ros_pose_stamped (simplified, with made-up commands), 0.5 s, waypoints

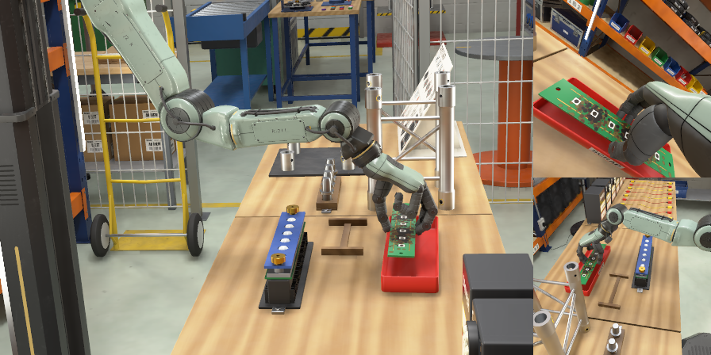R 730 -153 73, 0 1 -100, 100 -10 0, 46, tips 19 24 148, 31 89 150, 8 89 150, -13 51 68. Camera 616 -1909 736, -9 95 -30, 100 8 -6
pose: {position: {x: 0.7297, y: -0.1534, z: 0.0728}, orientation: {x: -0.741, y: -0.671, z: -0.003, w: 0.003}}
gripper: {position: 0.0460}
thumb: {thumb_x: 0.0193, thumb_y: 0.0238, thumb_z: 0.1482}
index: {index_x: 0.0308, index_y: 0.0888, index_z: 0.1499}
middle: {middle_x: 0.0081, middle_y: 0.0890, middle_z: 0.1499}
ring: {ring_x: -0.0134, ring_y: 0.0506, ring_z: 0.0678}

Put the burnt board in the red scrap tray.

pose: {position: {x: 0.7470, y: -0.1701, z: 0.0728}, orientation: {x: -0.737, y: -0.675, z: -0.010, w: -0.011}}
gripper: {position: 0.0319}
thumb: {thumb_x: 0.0218, thumb_y: 0.0500, thumb_z: 0.1421}
index: {index_x: 0.0295, index_y: 0.0750, index_z: 0.1474}
middle: {middle_x: 0.0076, middle_y: 0.0758, middle_z: 0.1459}
ring: {ring_x: -0.0134, ring_y: 0.0520, ring_z: 0.0674}
